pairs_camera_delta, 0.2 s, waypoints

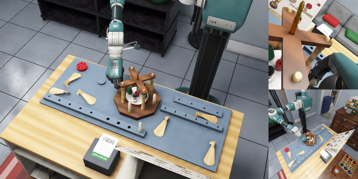R -65 -24 1375, 13 68 72, -20 73 -65, 5, tips 15 37 125, 23 57 125, 6 58 125, -10 43 56, -22 42 51. Base. Camera 1948, 1 -63 -78

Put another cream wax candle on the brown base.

position x=+0 y=+0 z=+0 grip=-5 thumb thumb_x=+0 thumb_y=+2 thumb_z=-1 index index_x=+0 index_y=+0 index_z=-1 middle middle_x=+0 middle_y=-1 middle_z=-1 ring ring_x=+0 ring_y=+0 ring_z=+0 little little_x=+1 little_y=-1 little_z=+1 | base forward=+0 left=+0 turn_left=+0.0
